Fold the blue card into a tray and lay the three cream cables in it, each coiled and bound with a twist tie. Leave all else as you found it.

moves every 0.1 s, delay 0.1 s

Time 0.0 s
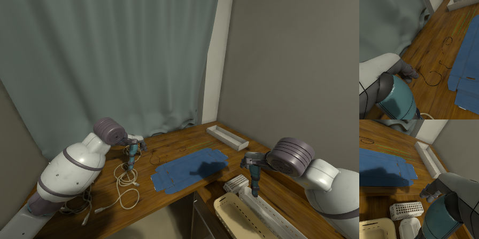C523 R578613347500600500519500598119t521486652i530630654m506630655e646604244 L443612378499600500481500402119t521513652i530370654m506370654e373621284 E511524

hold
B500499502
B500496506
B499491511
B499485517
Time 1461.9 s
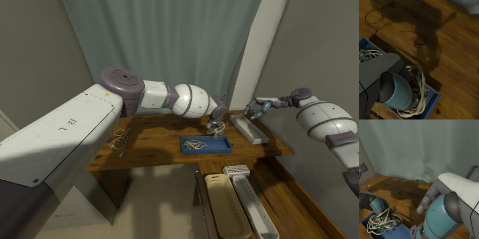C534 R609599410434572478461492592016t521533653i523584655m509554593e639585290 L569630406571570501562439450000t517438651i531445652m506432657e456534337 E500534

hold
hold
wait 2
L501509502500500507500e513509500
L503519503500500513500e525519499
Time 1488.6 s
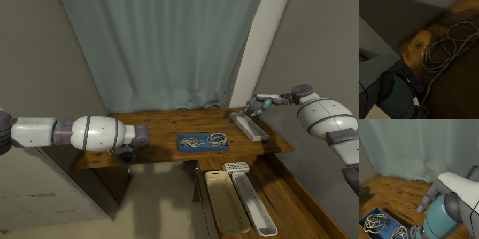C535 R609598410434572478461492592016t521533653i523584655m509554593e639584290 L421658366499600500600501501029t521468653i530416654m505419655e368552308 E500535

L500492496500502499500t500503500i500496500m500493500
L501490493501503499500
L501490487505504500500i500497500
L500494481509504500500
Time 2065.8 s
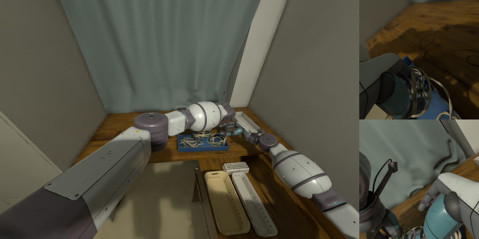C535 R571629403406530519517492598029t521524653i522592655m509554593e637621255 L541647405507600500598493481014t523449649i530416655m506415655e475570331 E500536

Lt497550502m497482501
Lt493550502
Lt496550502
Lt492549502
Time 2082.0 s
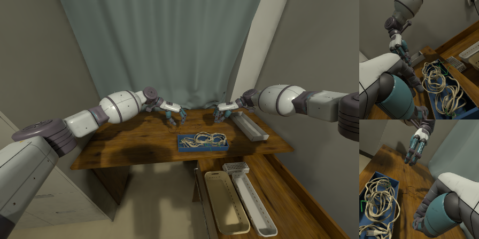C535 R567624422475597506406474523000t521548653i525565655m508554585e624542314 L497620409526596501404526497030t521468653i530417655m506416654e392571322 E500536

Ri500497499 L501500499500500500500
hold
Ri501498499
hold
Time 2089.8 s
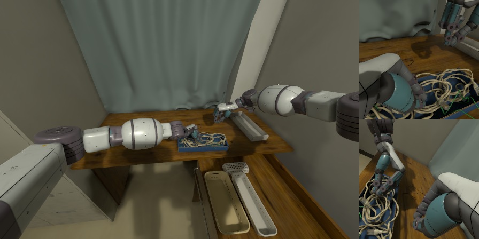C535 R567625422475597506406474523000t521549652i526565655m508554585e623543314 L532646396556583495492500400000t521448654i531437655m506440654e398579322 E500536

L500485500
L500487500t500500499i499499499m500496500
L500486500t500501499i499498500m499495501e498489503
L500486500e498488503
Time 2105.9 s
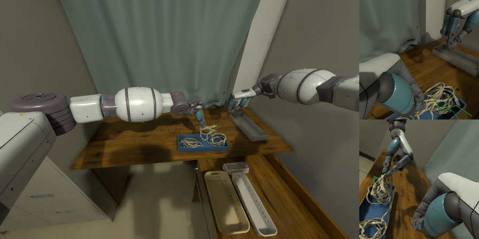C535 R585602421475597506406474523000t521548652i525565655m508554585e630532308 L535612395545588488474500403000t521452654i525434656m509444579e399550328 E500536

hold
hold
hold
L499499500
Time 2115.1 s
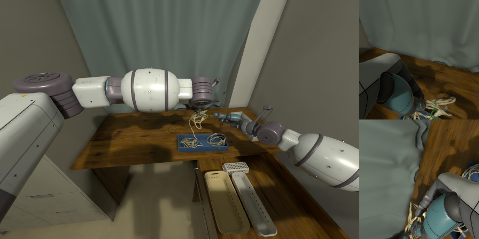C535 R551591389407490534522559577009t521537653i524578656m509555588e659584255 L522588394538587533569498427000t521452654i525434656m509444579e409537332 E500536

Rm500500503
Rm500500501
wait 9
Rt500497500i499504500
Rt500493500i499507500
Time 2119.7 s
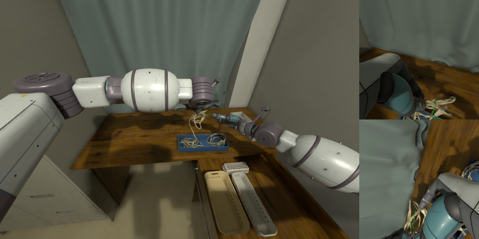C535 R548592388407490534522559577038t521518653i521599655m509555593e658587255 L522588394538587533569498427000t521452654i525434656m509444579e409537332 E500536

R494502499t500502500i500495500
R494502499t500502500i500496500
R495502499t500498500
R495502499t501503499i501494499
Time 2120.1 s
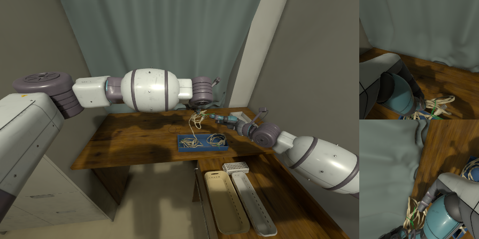C535 R546593387407490534522559577028t521524653i522590655m509555593e657589255 L522588394538587533569498427000t521452654i525434656m509444579e409537332 E500536

R495502499t500501500i500499500
R494502500i500498500
R494501501t500505499i500495499m500500498
R493501502t500501500i500498500m500500501
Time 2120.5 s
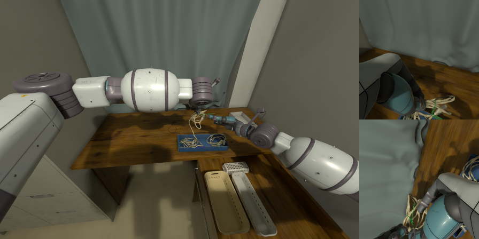C535 R544593387407490534522559577025t521526653i522587655m509555593e656591256 L522588394538587533569498427000t521452654i525434656m509444579e409537332 E500536

R493501502t500504500i500496500m500500501
R493501502t500505501i500497501
R493501503t500509500i501495500
R493500504t500505500i501495500
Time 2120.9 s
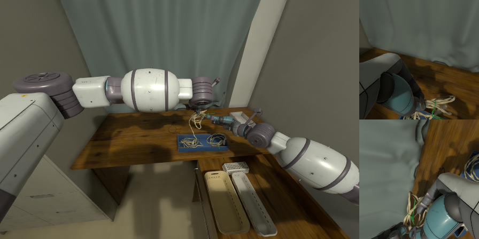C535 R541594388407490534522559577017t522531653i523582655m509554593e654594257 L522588394537587533569498427000t521452654i525434656m509444579e409537332 E500536

R493500505t500505500
R493500505t500502499i500497499
R492501504t501507498i501492498m500500497
R492500504t500501500i500501500m499500500
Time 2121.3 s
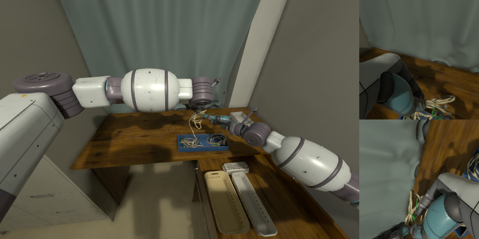C535 R538594390407490534522559577010t522536653i524578655m509554593e651597260 L522588394537587533569498427000t521452654i525434656m509444579e409537332 E500536

R492500504t500502500i500498500m500500499
R492500505t500506499i501495499m500500497
R493501505t499499501i499502501m500500501
R496500503
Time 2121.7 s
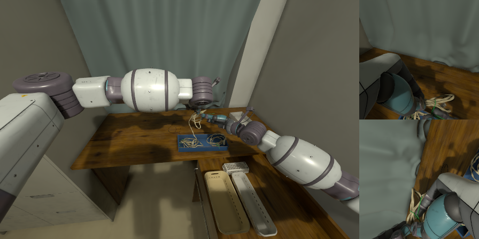C535 R534594392407490534522560577002t522541652i524573654m509555590e649600263 L522588394537587533569498427000t521452654i525434656m509444579e409537332 E500536

Ri499507501
Ri499505500
Ri500502500
hold
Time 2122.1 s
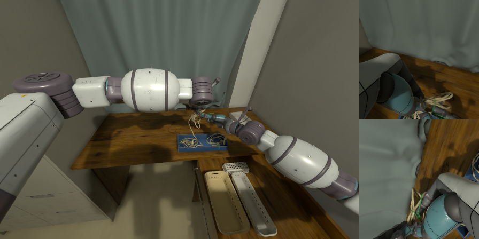C535 R534594392407490534522559577009t521538654i523579655m508555593e648601264 L522588394538587533569498427000t521452654i525434656m509444579e409537332 E500536

Ri500499500
hold
Rt500502500
R500500500497500502500
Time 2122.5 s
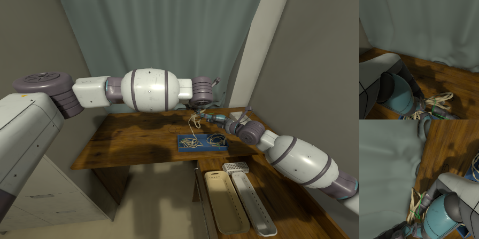C535 R534594392407490534522559577009t521537654i523579655m508555593e648601264 L522588394538587533569498427000t521452654i525434656m509444579e409537332 E500536

R499500500492500505500t501506499i501496499m500500499
R499501500489500507500t500501500i500499500m501500500
R499501501488500507500t500504499i500497500m500500499
R499501501487501507500t500498500i500500501m500500501
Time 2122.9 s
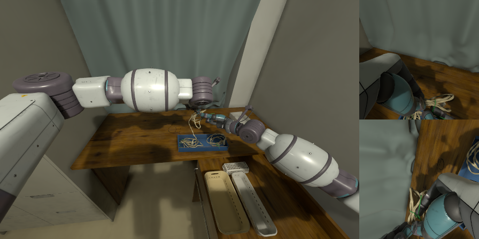C535 R533594392408487536517569570004t522541653i524577654m509555593e648600264 L522588394538587533569498427000t521452654i525434656m509444579e409537332 E500536

R499500500487501507500e501495505
R499500500488500507500
R499500500488500507500
R499500500488500508500
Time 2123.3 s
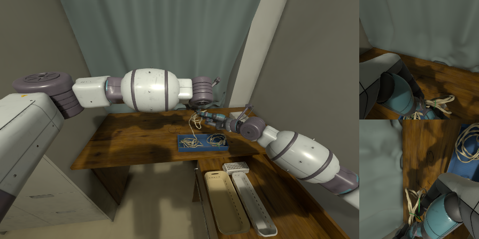C535 R533594393409484539511581558006t521540653i524577655m508554593e648598266 L522588393537587533569498427000t521452654i525434656m509444579e409537332 E500536

R499500500488500507500m500500499
R499500501491500505500
hold
R500500500499500501500 Lt502483495i503516494
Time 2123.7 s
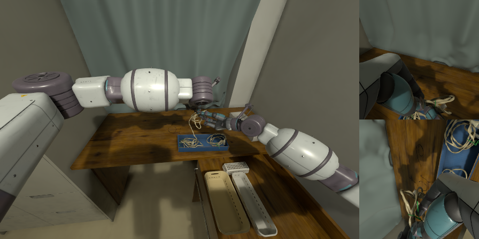C535 R533594393411482542503590544006t521539653i524577655m509555593e647598267 L522588393537587533569498427000t521452654i525434656m509444579e409537332 E500536

Rt500501500 Lt501488497i502512496
hold
hold
Rt500502500i500496500 Lt501488496
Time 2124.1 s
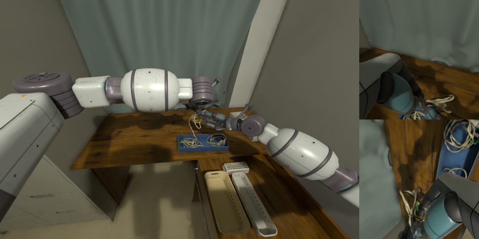C535 R533594393411481542502590543005t522540653i524576655m509555593e647598267 L522588393538587533569498427000t521451654i525433656m509444579e409537332 E500536

Rt500505500i501494500 Li502514495
Ri501494500 Lt501487496
Rt500506500i501493500 Li502515495
Rt500507500i500494500 Lt502487496
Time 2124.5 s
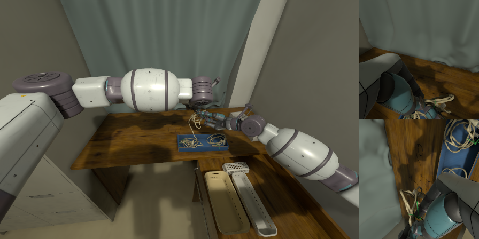C535 R533594393411481542502590543001t521541654i525572655m509555593e647598267 L522588393537587533569498427000t521451654i524432656m509444579e409537332 E500536

Rt500507499i500493499 Lt502485495i503517494
Rt500509499i501493498 Lt502483494i503519493
Rt500510498i501494498 Lt502481494i503520493
Rt500510499 Lt503480493i504522492
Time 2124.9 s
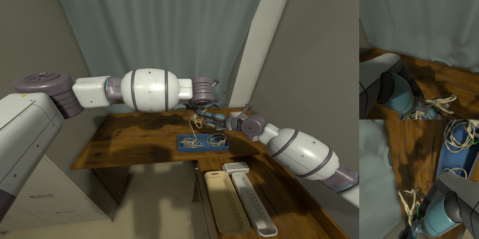C535 R533594393411481542502590543000t521543655i525565655m509554593e647598267 L522588393537587533569498427000t521451654i525433656m509444579e409537332 E500536

Rt500512498 Lt503479493
Rt501513496i501496499
Rt502524491i503484494m500500497
Rt504534486i505474488m500499496
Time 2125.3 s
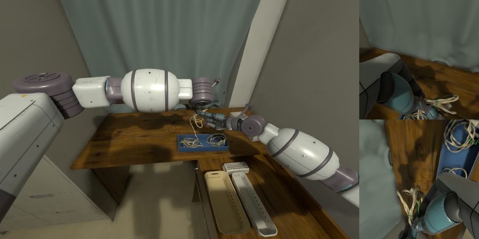C535 R533594393411481542501590543000t521545655i525563655m509554593e647598267 L522588393537587533569499427000t522451654i527434656m509444579e409537332 E500536

Rt504535485i505474487
Rm500500496
Rm500500496
Rm500500496
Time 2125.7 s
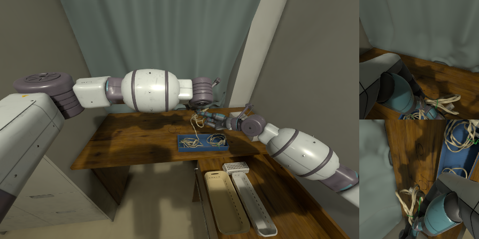C535 R533593393411481542501590543000t521547654i526560654m509554587e647598267 L522588394537587533569499427000t522451654i527434656m509444579e409537332 E500536

Rm500500496
Rm500500496
Rm500500496
Rm500500497
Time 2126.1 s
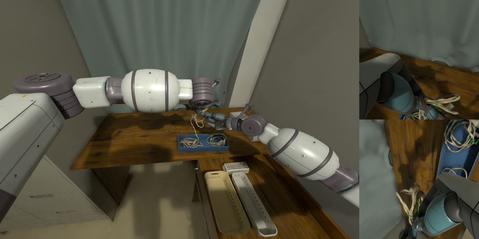C535 R533593393411481542501590543000t521547654i526560654m509554583e647598267 L522588393537587533569499427000t522451654i527434656m509444579e409537332 E500536

Rm500501497
hold
Rm500502499
hold
hold
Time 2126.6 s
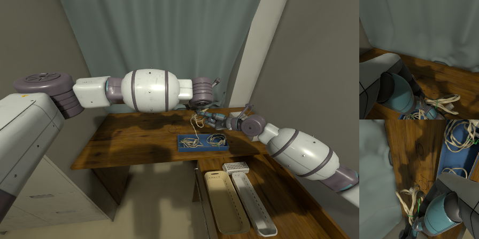C535 R533593393411481542501590543000t521547654i526560654m509556579e647598267 L522588393537587533569499427000t522451654i527434656m509444579e409537332 E500536

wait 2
R502501502512500492500
R504500503524499484500 L500496499
R506500503530499481500
R507499504531499481500e502502493 L500496499
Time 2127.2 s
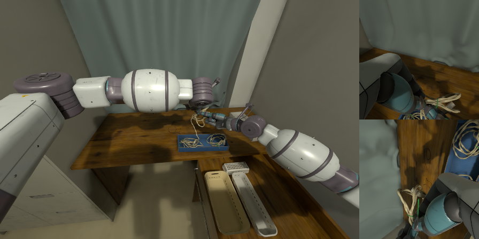C535 R534593393409484538510581557000t520547654i526560654m509556579e648598266 L522588394537587533569499427000t522451654i527434656m509444579e409537332 E500536

R506496503531499481500e502503493 L500499500
R506495503531499482500e500505494 L500499500500499500500
R506497503530499482500e498509493
R506496503530499482500e497510494 L500499500
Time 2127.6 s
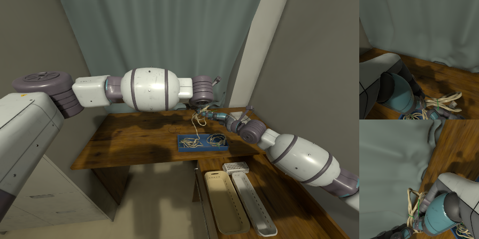C535 R536593394405495531526543586000t520548654i526561654m509556579e649599264 L522587393537586534569498427000t522451654i527434656m509444579e409536332 E500536

R505496502531499482500e496511494
R504496501531499483500
R503496501530499483500 L500499500
R501497501530499483500 L500499500
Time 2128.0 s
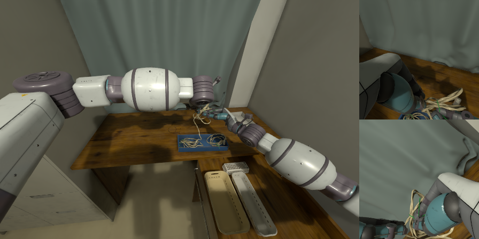C535 R538592395405508530529494595000t520548654i526561654m509556579e647603262 L522587393537586534569498428000t522451654i527434656m509444579e409536332 E500536

R501497500531498483500
R500498500531498482500 L500499500
R499497499530498482500 L500498500
R499497499530498483500
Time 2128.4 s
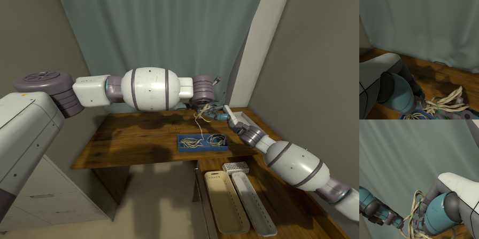C535 R539591396408519534519447583000t520548654i526561654m509556579e644607262 L522587393537586534569498428000t522451654i527434656m509444579e409536332 E500536

R499497499530498483500 L501499500500499500500
R498498499530498482500 L501499500
R499498499530498482500
R499498499531498482500
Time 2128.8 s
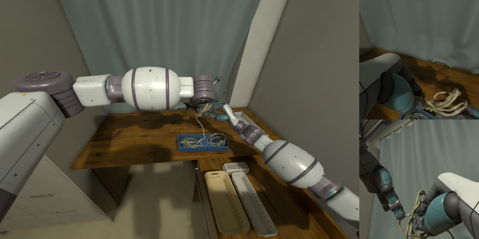C535 R539590395413527542499415552000t520548654i526561654m509556579e641610264 L522586393537587534570499428000t522451654i527434656m509444579e410536332 E500536

R498498498531498482500e491505509 L501499499
R498498498530498482500
R498498499530498482500 L501498500
R498498499530498482500 L501499500
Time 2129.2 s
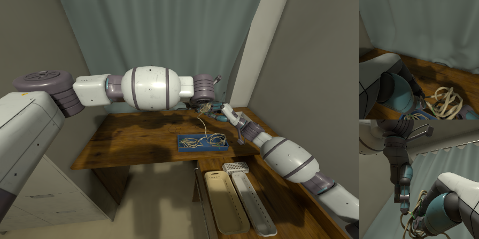C535 R539589395420528552474404511000t520548654i526561654m509556579e638612267 L522586393537587534570499428000t522451654i527434656m509444579e410536332 E500536

R498499499530498482500 L501499500
R498499499530498482500
R499499498530498481500 L500498499
R499500498530498481500
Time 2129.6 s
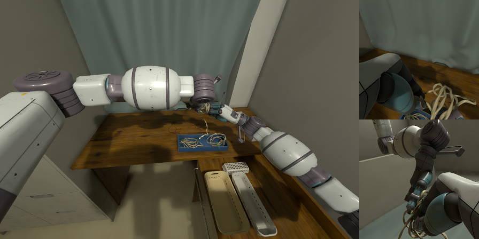C535 R538589395425523562450419470000t520548654i526561654m509556579e637611271 L522586393537587534570499428000t522451654i527434656m509444579e410535332 E500536

R499499498530498482500 L500498500500499500500
R499501499530498482500
R500501499530499481500 L500498500
R500501499530499481500 L500498500
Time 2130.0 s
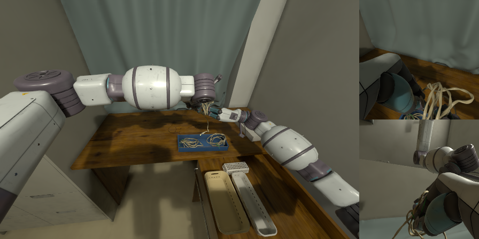C535 R538588395428514568436450442000t520549654i525562654m509556579e637608274 L522585393536587534570499429000t522451655i527434656m509444579e410535332 E500536

R500501499530498481500
R501501499530498481500 L499498500
R501502500530499482500
R501504500530499482500 L499498501
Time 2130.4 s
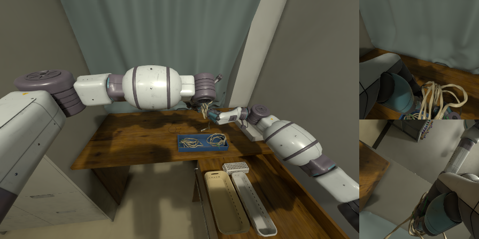C535 R538588395429500570430504429000t520549654i525562654m509556579e638605276 L523585393536587534570499429000t521451655i527435655m509444579e411535332 E500536

R500502500530499482500 Lt503480493i501517493
R500501501530499482500 L500500501
R500501501530499482500
R501502502530499482500
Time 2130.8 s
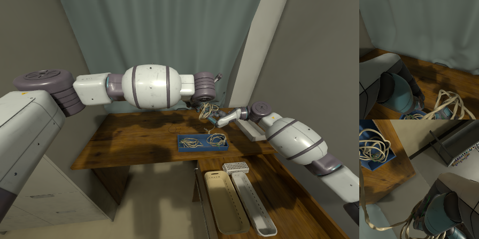C535 R538589395426488567438551440000t520549654i525562654m509556579e640602275 L522584394536587534570499429000t517450654i525438654m509444579e410535332 E500536

R501501502530499482500 L500500501t504499500i500498501m500500501
R501502502530499482500 Lm500501506
R500501502530499482500 L500500501t504499499m500502509
R501501502530500482500 Lt503497499i500501500m500501510
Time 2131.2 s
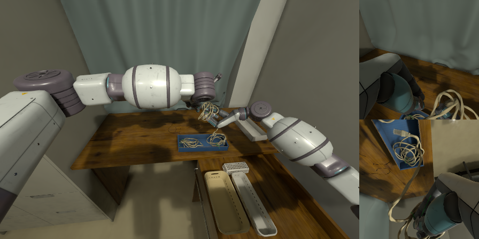C535 R538589395421481558458586470000t520549654i525562654m509556579e642601273 L522584394536587534570499429000t518450654i525435655m509444580e410535332 E500536

R501501503530500483500 L500500501
R501501502531499483500 Li500502499
R501501502531499483500 L500500501t502498499i500499500m500500502
R501500503530500483500 L500500501500499501500t502498499i500499500m500500502
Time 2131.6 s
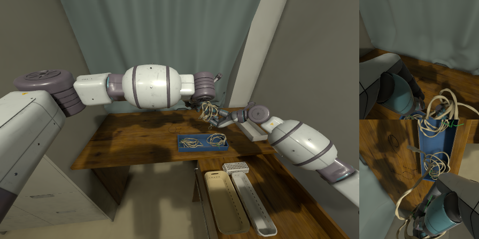C535 R538589396414478547482598512000t519549654i525562654m509556579e644600270 L522584394536587534570499429000t519451654i525436655m509445590e410535332 E500536

R501500503530500483500 L500500501m500500502
R501500503531500482500 L500500501
R501500502531500483500 L500500501t502497499i500497501m500500501
R501499502531499483500 L500500501
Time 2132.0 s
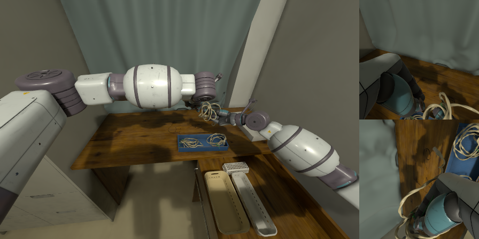C535 R538590396409482538503587549000t519549654i525562654m509556579e646601267 L522584395535587535571499429000t519452654i526437655m508445592e411535332 E500536

R501499503530499483500 L500500501
R501499503530500483500 L500500501t502495499i500502499m500500499
R501499503531500484500 L500500501t502495499m500500498
R501499502531499484500 L500500501t502495499i500504499m500500496
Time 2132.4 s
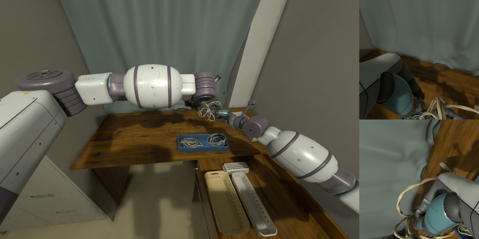C535 R538590397405491530521554581000t519549654i525562654m509556579e646603265 L522584395535587535571499430000t519451653i526434656m508446592e411535332 E500536

R501498502531499483500 L500500501m500500496
R500497502531500483500 L500500501m500500496
R500499502531500483500 L500500501t502497499i501503499
R500499501528499485500 Lt501498499i500501499m500501500
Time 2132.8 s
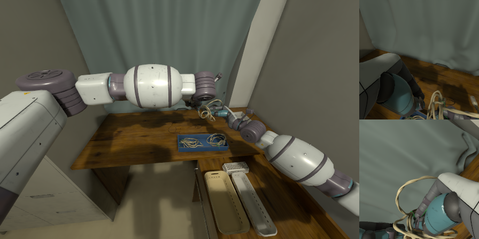C535 R538589398404503527527507596000t519549654i525562654m509556579e646603264 L522584396535587535571499430000t520450653i525434655m508445588e411535332 E500536

R500498501518499491500 Li501502499m500500502
Lt501496499i500503499m500500501
R500501500501500500500 L500500500i501503499m500500499
Lm500500498
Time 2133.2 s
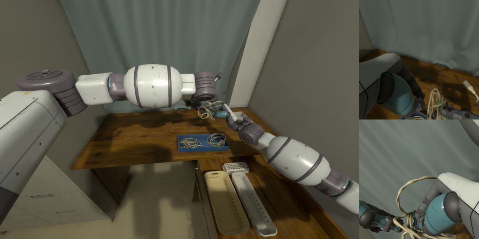C535 R538589398405511529525471592000t519549654i525562654m509556579e646602265 L522584396535587535571499430000t520450653i526434655m509446588e411535332 E500536

Lm500500498
Lt501497499
hold
R500499500501500499500 Lt501498499
